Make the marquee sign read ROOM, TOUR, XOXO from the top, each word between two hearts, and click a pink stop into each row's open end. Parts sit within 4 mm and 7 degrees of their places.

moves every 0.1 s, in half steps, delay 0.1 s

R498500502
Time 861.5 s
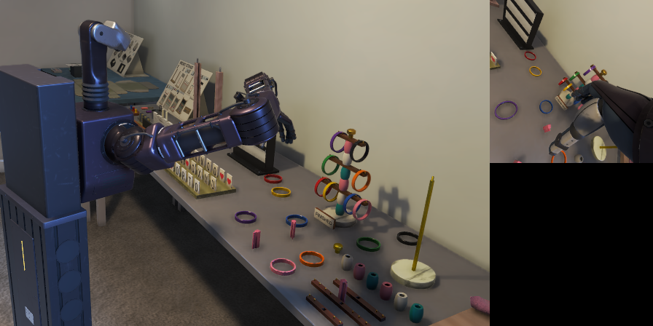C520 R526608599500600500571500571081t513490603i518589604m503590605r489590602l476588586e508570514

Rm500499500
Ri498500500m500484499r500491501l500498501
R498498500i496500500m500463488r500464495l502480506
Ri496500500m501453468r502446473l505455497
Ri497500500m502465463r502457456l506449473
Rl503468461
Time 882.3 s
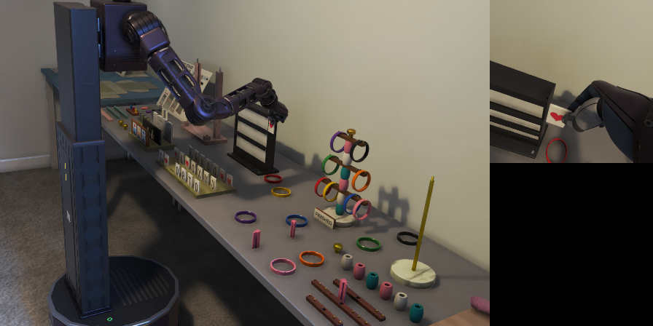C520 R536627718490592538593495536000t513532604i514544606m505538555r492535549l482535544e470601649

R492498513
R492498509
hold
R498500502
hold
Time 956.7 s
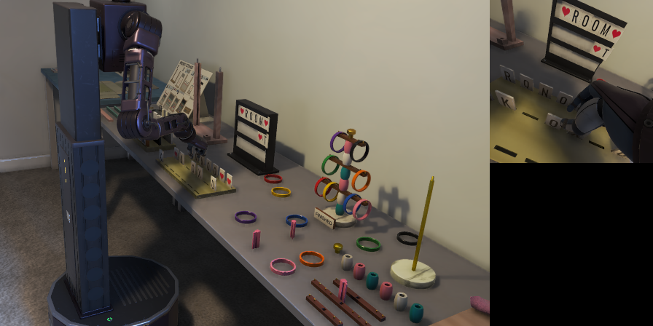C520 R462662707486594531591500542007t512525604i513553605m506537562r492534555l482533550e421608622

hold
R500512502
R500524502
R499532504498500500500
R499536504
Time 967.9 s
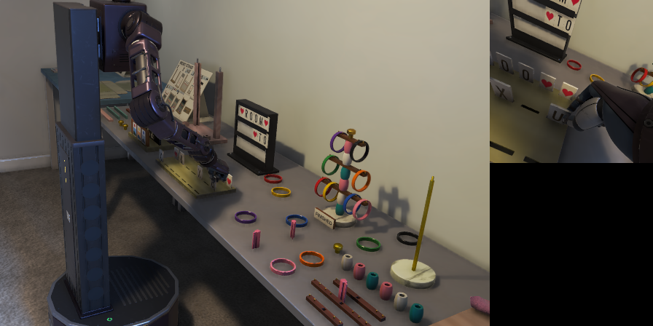C520 R484669670486594531591500542000t513532604i514545605m505537561r492534555l482533549e435591604

R503424507m500500497l500500498
R517424517r500500498l501500498
R536436535502502500500m500500497r500500498
R561452554r500500498l500501498
R579466567502502500500
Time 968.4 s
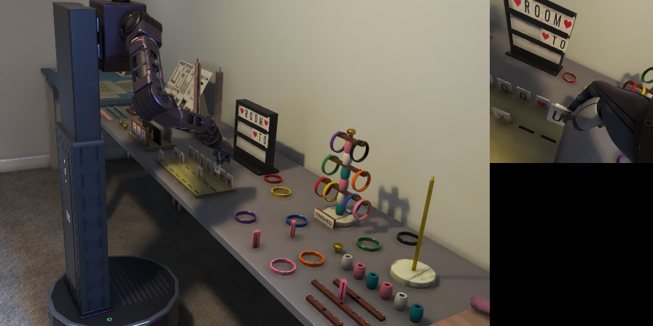C520 R488653675486594531591500541000t513533604i514545605m506537557r492534551l483533546e438584600

R586476575502502500500m500501498r500501498
R588478577502504500500
R588478577
R588478575502502498500
R588480575504502499500
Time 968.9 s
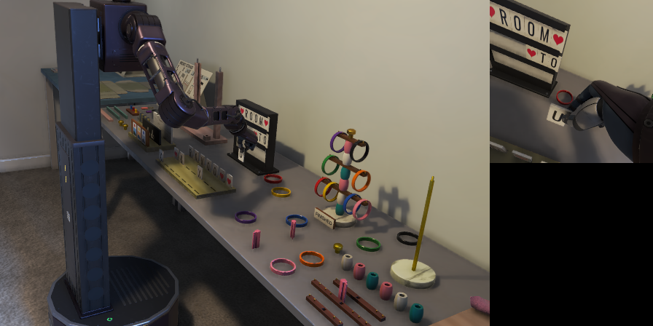C520 R510647693486593533592500539000t513533604i514545605m506538555r492535549l482534545e454592614

R588484575
R586488573
R583490568500502498500
R568494553
R548496537
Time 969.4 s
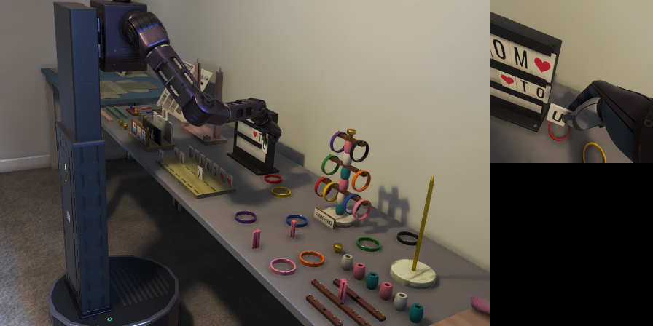C520 R532644711487593535592499538000t513533604i514545605m506538555r492535549l482534545e469596636

R529498521
R512498512
R503500505
hold
hold
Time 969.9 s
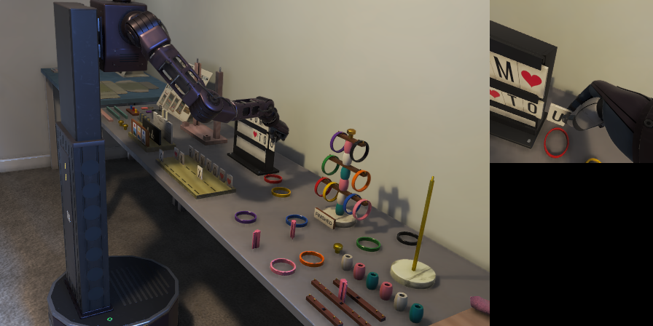C520 R538644715487593535592498538000t513533604i514545605m506538555r492535549l482534545e474596644

hold
hold
hold
R496498499
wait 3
R492498509
R489496516498498500500
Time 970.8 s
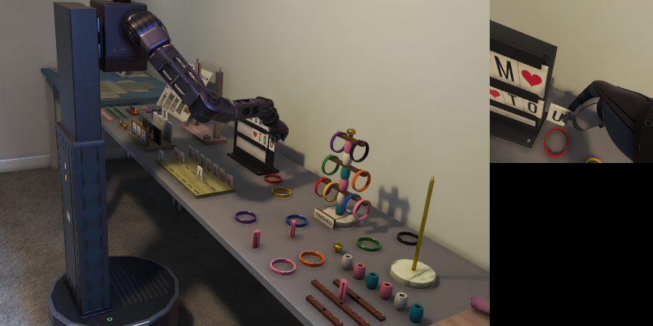C520 R538644715487593535592498538000t513533604i514545605m506538555r492535549l482534545e473596644

R485498524
R482498529
R480498531
R480498531
R482500529
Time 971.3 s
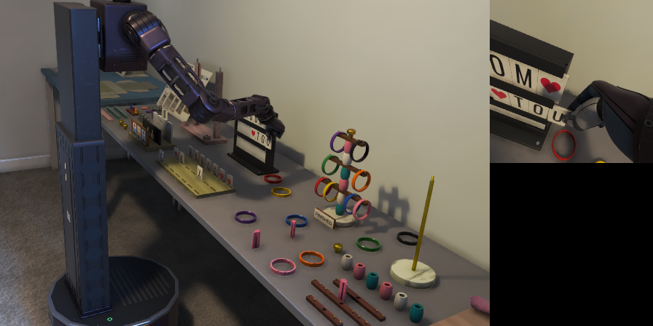C520 R534643721487593534592499539000t513533604i514545605m506538555r492535549l482534545e473598647

R485502526
R489500516
hold
hold
hold
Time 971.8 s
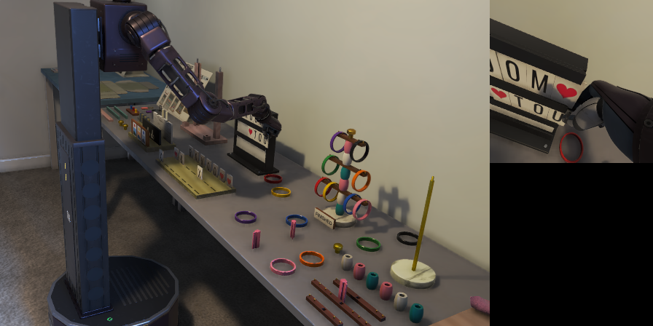C520 R532644725487593534592499539000t513533604i514545605m506538555r492535549l482534545e472599650

R498500502t501503499i501497499
R497502504t500499500i500499500
Rt500498500i500502500e504494499
Rt500496500i499504500
R498500500t500494500i499507500m500500502r500500502l500500501
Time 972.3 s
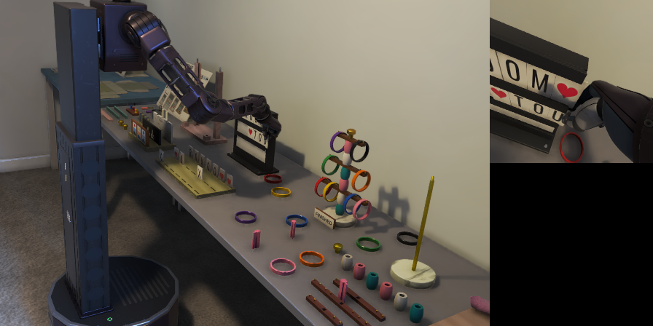C520 R532644726487593534592499539000t513531604i514546605m506538555r492535549l482534545e472599650

R501500494i499508500r500499502l500500502
R510498479t500497500i499507500m500498504r500498503l500500503
R512498466i500502500m500499504r500499503
R493500452m500501503r500500502
R461502448m500501503r500500502l500500501
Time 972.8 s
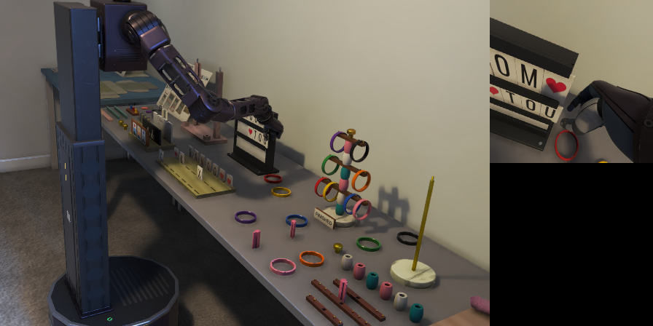C520 R533644721487593534592499539007t513526604i513554605m506536559r492533553l482534548e473597647

R424506462l500500501
R397508485
R387512516498498502500r500501501l501499501
R389514541m500499501
R394516558
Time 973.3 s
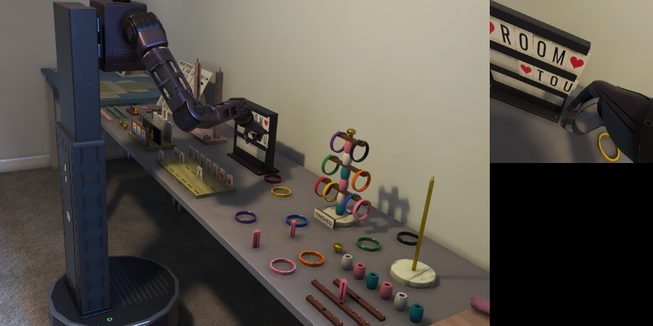C520 R512646716487593533592499539007t513526604i513553605m506537562r492533555l482533549e462601635

R397518564
R398516567498498500500
R398516567
R398516567e447534547
R398516569500498502500e444530549
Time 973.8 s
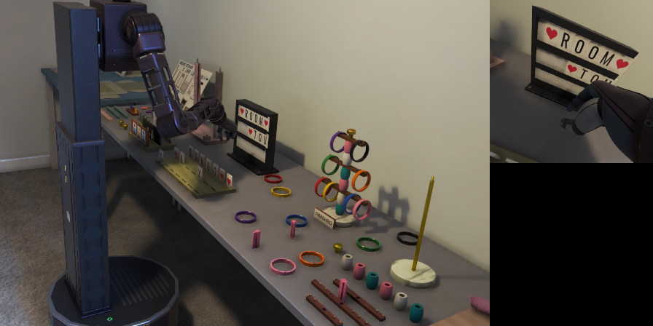C520 R486650732487594532592499540007t513526604i513553605m506536562r492534555l483533550e447612644

R400516567e442526552
R398518567500498500500
R403524564498498500500
R414528558
R439534542
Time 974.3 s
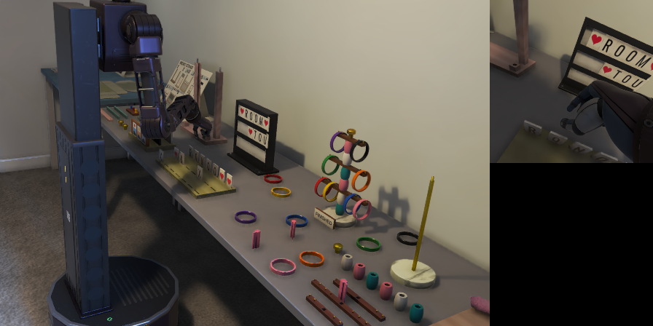C520 R462655748486594531591500541007t513526604i513553605m506536562r492534555l483533550e432618657

R465534524500498500500
R486526510
R498514502
R500506500
hold
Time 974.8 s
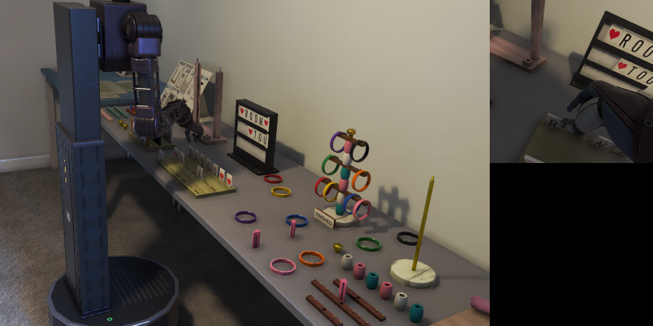C520 R455661753486594531591500542007t513526604i513553605m506536562r492534555l483533550e426619662

hold
R500500502
hold
hold
R502502502
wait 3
R500510502
R500522502
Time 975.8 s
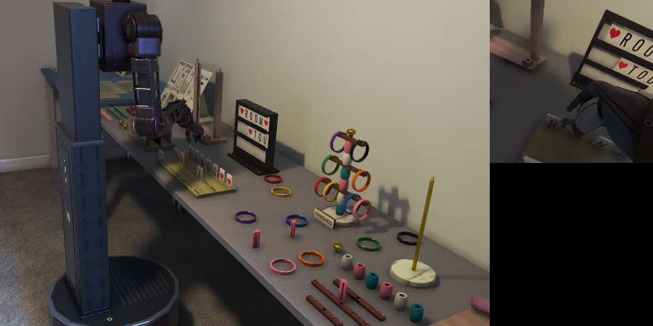C520 R455662753485594531591500542007t513526604i513553605m506536562r492534555l483533550e426619663

R500532500
R500536500
R500534500
R500528500t500504500i500496500e504500503
R498518502e506500501
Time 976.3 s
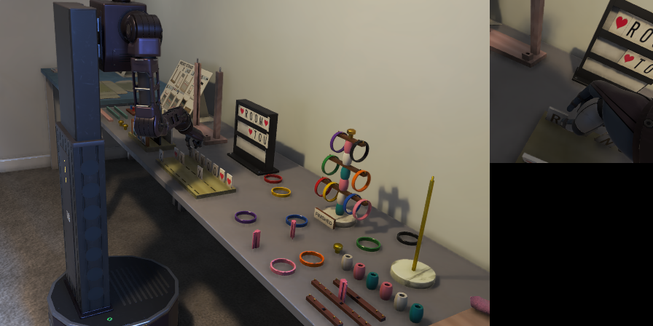C520 R456669753485594531591500542007t513526604i513553605m506536562r492534555l483533550e425619663

R500510502t500504500i500496500
R500504502t500504500i501495500
hold
Rt500504500i501495500
Rt500504500i500495500
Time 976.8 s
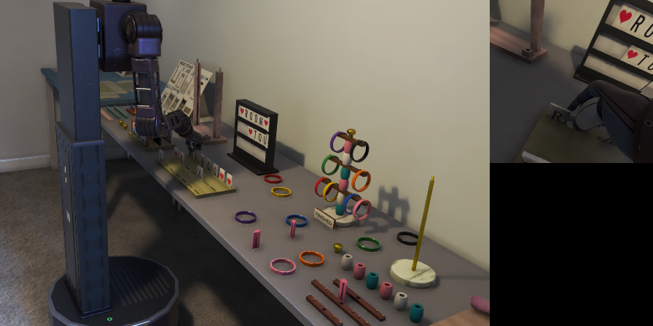C520 R455672753486594531591500542000t513531604i514548605m506536562r492534555l483533550e426619664

Rt500501500i500498500
R500490500t501505498i501494497m500500499r500500499
R500472500t500506497i501493497m500500497r500500497l500500498
R500448502t500509497i501492497
R500430500i501493498m500500497l500500498
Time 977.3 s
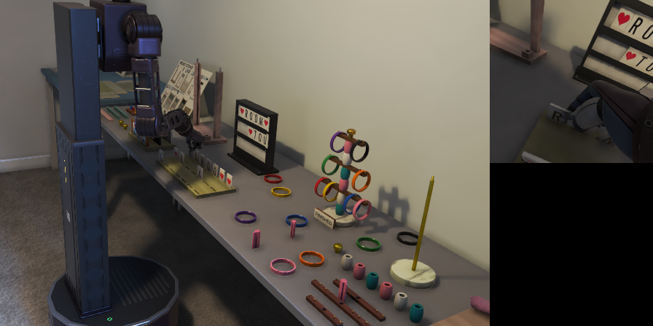C520 R456669753486594531591500542000t513532604i514545605m506536561r492534554l482533549e426619663

R512424492t501508498m500500497r500500498l500500498
R533432477r500500498
R558450460500502500500
R579468445t501507498i501492497m500500498r499501498l500501498e558488452
R593480436502502500500e568482441
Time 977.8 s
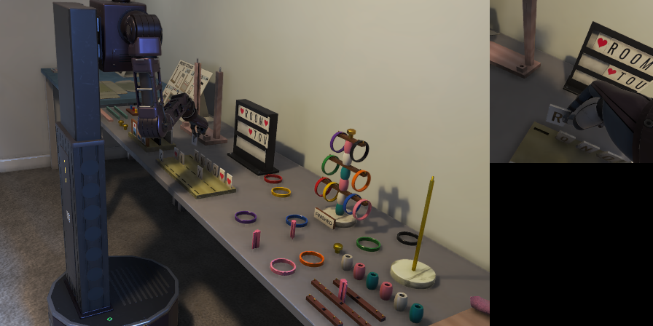C520 R461653748486594531591500542000t512533604i514545606m506536557r492534551l482533546e430619659

R598484432
R598486432502502500500
R598486432
R596488432500502500500
R596488432500502498500
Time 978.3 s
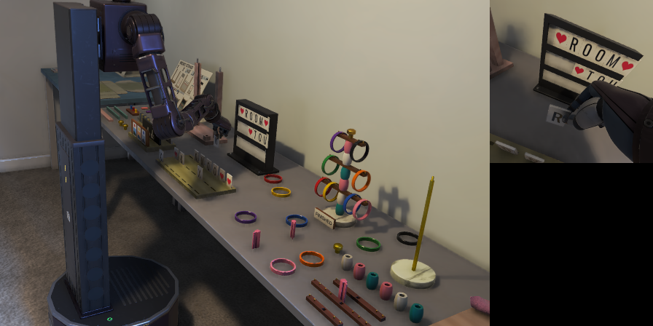C520 R486649731486593533591500540000t512533604i514545605m506536556r491535549l482534545e446613644

R596486432502502498500
R598486432502502500500
R599486439e555450463
R603486448500502500500e557452478
R606488466500504498500
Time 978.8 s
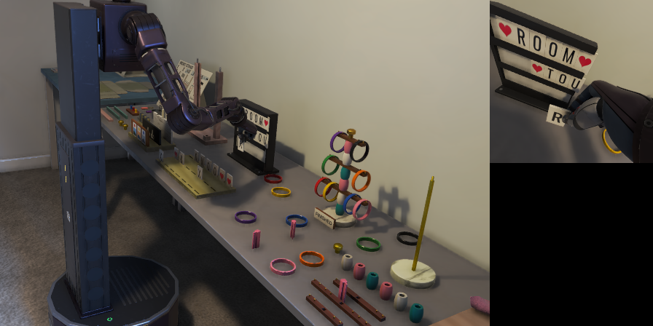C520 R510645714486593534592499539000t512533604i514545605m506536556r491535549l482534545e459602633

R607492491
R595494515
R570496529500500500500
R542498526
R519498518
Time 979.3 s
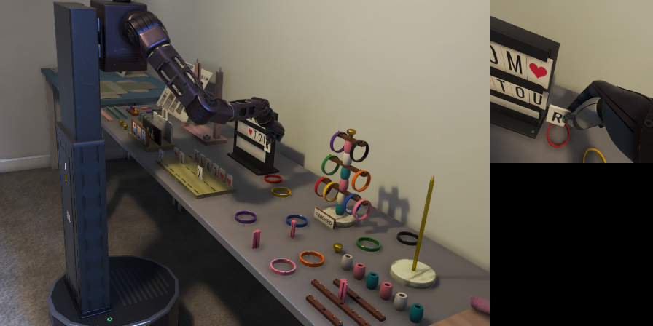C520 R535644713487593535593499538000t512533604i514545606m506536556r491535549l482534545e472596640

R507498507
R502498502
hold
Rt502507498m500501499r500501499
hold
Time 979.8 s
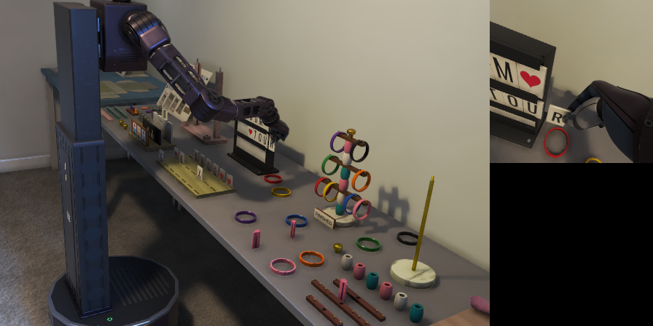C520 R538644715487593535593499538000t512533604i514545606m506536556r491535549l482534545e474595644

hold
hold
hold
R496498499
hold
hold
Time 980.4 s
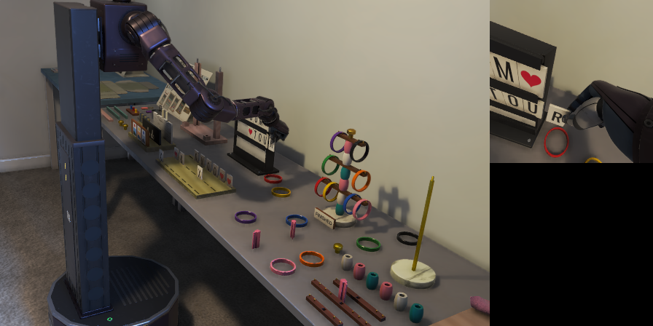C520 R538644715487593535593499538000t513533605i514545605m506537555r491535549l482534545e474595644

R498498502
hold
R497498504
R494498509500500498500
R491498517502502498500
R485498524502502498500
R482498529
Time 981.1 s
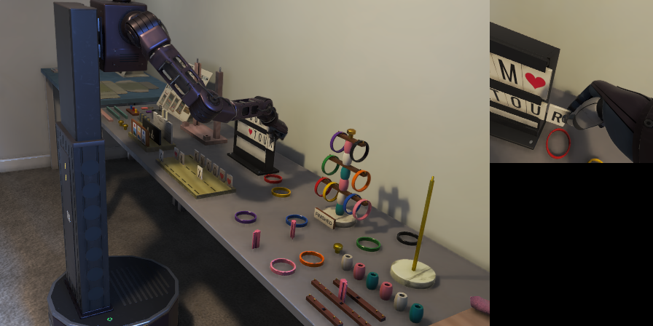C520 R537643717488593536593498537000t513533605i514545605m506537555r491535549l482534545e473596644

R480500531
R480500531
R480500529
R483500525
R489500516
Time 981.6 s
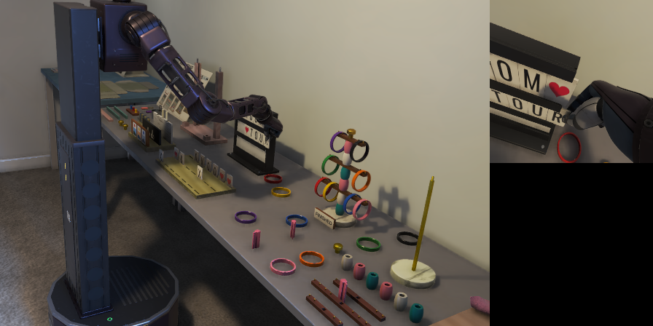C520 R532643724488593536593497537000t513533605i514545605m506537555r491535549l482534545e472599648

hold
hold
hold
R498500502t501504499i501497499
R497502504t500501500i500499500
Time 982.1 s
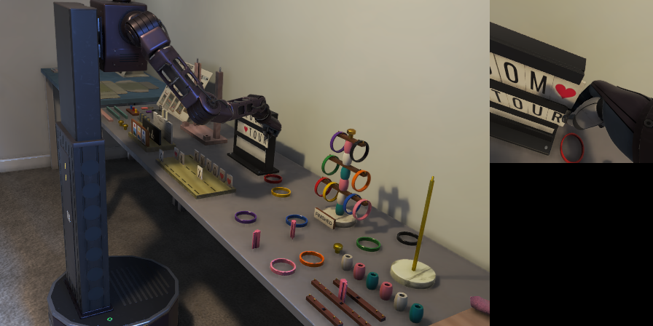C520 R532644725488593536593498537000t513533605i514545605m506537555r491535549l482534545e472599649

Rt500498500i500502500
Rt500496500i499504500
R500500500t500493499i499508499m500500502r500500501l500500501
R503500494i499509500m500498503
R509498481t500497500i499508500m500499504r500497503
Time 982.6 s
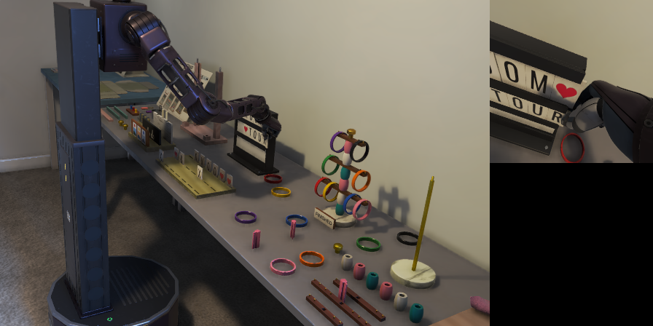C520 R532644725488593536593497537004t513527604i513550605m506537556r491535549l482534545e472599650

R512498466i500502500m500500502r500498503l500500501
R492500454m500500502r500499503l500500501
R463502448m500499503r500500502l500500501
R426504458i500499500r500500502l500500501
R401508474m499500502r500500502l500500501
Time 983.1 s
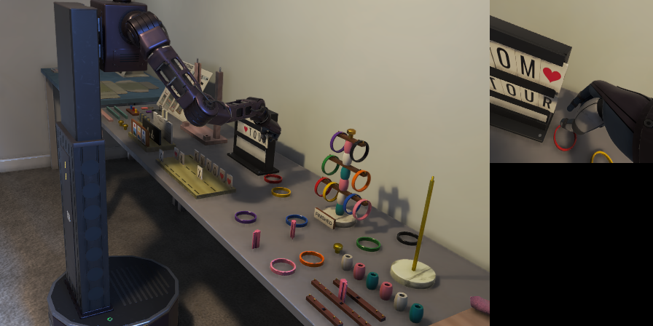C520 R529644716488593536593497537007t513525605i513554605m506535560r492533553l481534546e470599642

R386512500498498500500l500500501
R384514522m500501501r500500501l500500501
R385514538498498502500m500501501l501499503
R388514545498498502500e445534512
R390514547498496502500r500501501l501500501
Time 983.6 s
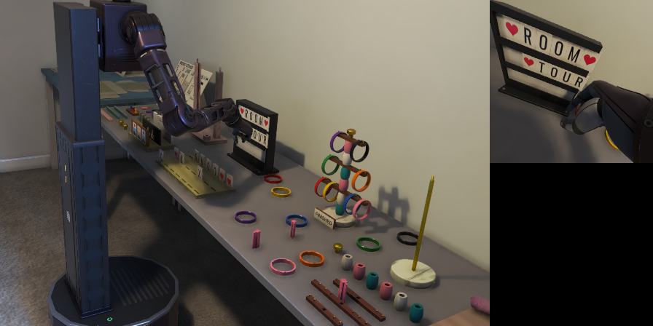C520 R501647718488593535593498538007t513525605i513554605m505536562r492533555l482533549e454606634

R391514549l500500501
R391516549
R391514549498498502500
R391514549
R391514549498496500500
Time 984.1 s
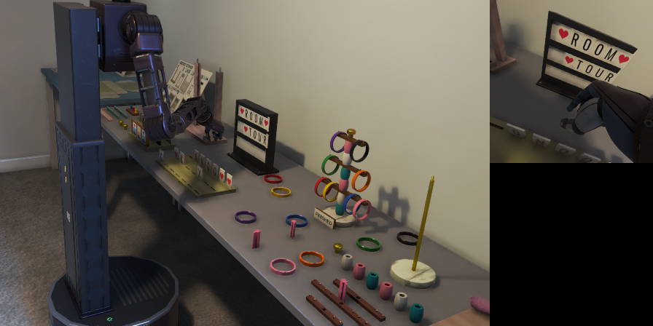C520 R474651730487593533592499540007t513525605i513554605m505536562r492534556l482533550e438614641

R391514549e430516536
R392516547
R400524545498498502500
R411530541
R436534529
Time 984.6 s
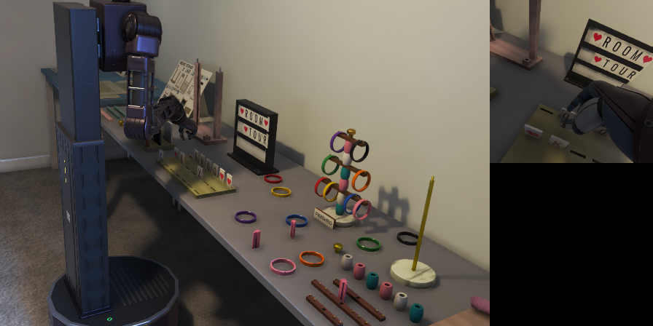C520 R448656741486594531591500541007t513525605i513554605m505536562r492534556l482533551e420618650

R462532517
R486524508
R497514504
R500508500
hold
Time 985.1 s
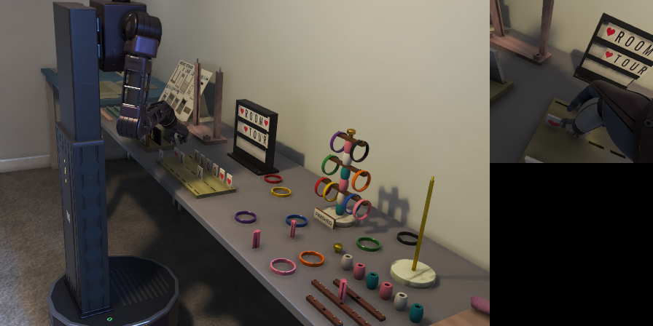C520 R441661744486594531591500542007t513525605i513554605m505536562r492534556l482533551e413618654

hold
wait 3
R502500502
R504500503
hold
hold
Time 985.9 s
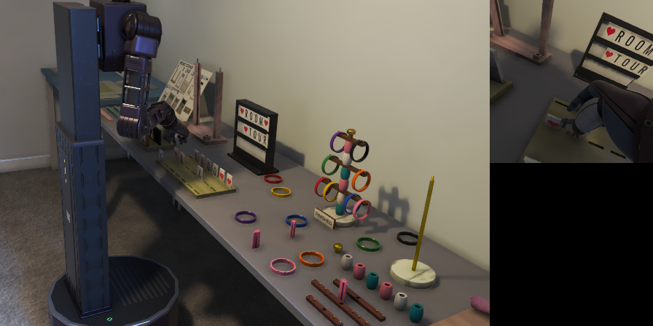C520 R441662744486594531591500542007t513525605i513553605m505536562r492534556l482533551e413618654

hold
R500512502
R498524502
R498534500
R500536500500498500500
R500534500
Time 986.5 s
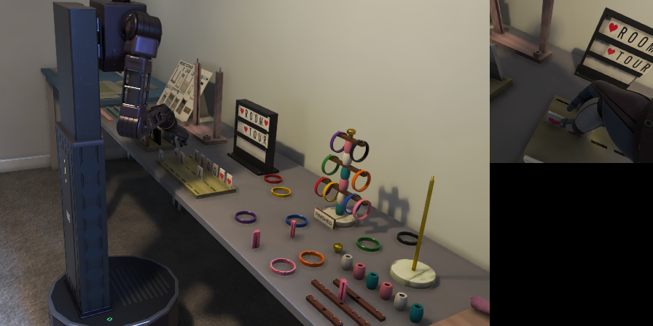C520 R441666744486594531591500542007t513525605i513554605m505536562r492534556l482533551e413618654

R500528502t500505500i500496500
R500520502e506502503
R500510502t500505500i500496500e508502501
R500504500t500505500i500495500
Rt500505500
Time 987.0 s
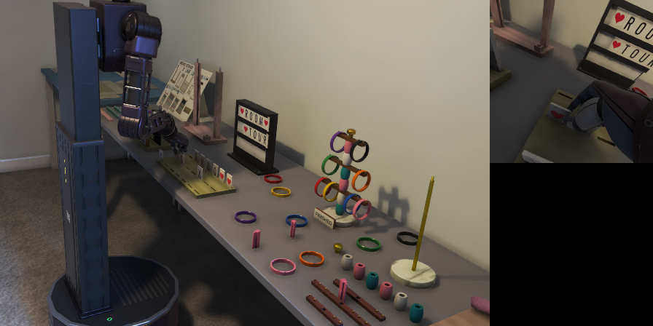C520 R441672744486594531591500543001t513530605i513550605m505536562r492534556l482533551e414619655

Rt500505500i501495500
Rt500502500
Rt500505498i501494498m500500499r500500499l500500499
R500490502t501507497i501493497m500500497r500500497l501500498
R500472502t501509497i501493497
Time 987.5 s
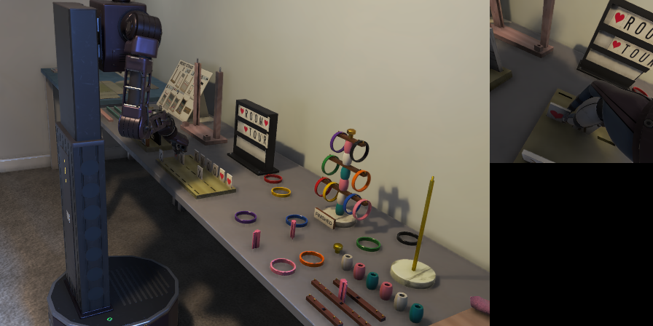C520 R441672744486594531591500542000t513533605i514546606m505536562r492534556l482533550e414619655

R500450502t501509497i501492497m500500497l501500498
R500432502i501492498m500500497r500500498l500500498
R513426496r500500498l500500498
R533432486
R562450473500502500500m500500498r500500498l500500498
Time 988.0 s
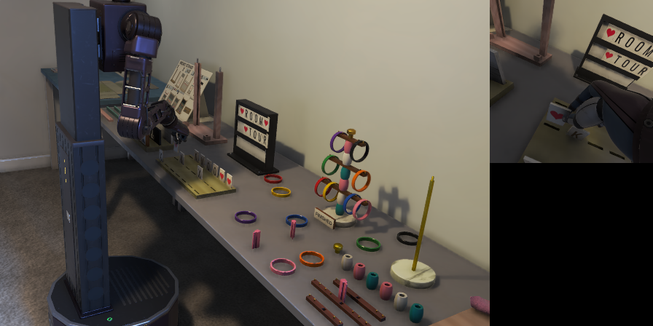C520 R442659744486594531591500542000t513534605i514546606m505537558r492534552l482533547e414618653

R584468461e565496465
R602480454e579490458
R607486450502502500500e579484456
R605488450e573480456
R603490450m500501499r500501499l500501499e573476456
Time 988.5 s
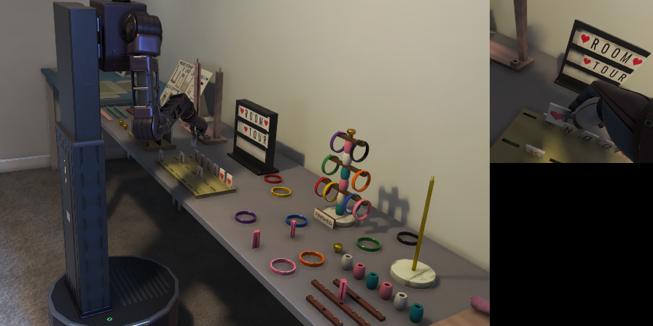C520 R463650734486594532591500541000t513534605i514546606m505537556r492534550l482533545e429617645

R605488450500502498500e571472458
R604488452
R604488452500502500500
R605488450502502500500
R605488450
